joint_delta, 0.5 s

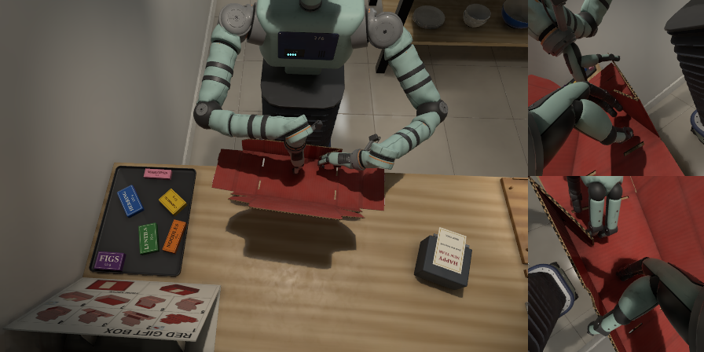R joints 74 29 -57 101 119 -130 112, 404 -19 904, -58 -16 -80, 77 20 -60, 81, tips 14 -8 103, 18 89 104, 4 90 105. L joints 46 47 -34 103 125 -88 -15, 428 99 894, -17 -19 -97, 0 98 -19, 30, tips 13 -18 104, 18 -60 106, 3 -60 106. Torso joints 221. Base. Camera 980 -50 1924, -43 -6 -90, -8 100 -3

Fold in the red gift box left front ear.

R492496501487506501487500t499502500i500499500m502521494 L341551675537432598384501t499500500i500499500m500500499 T499 B500500500
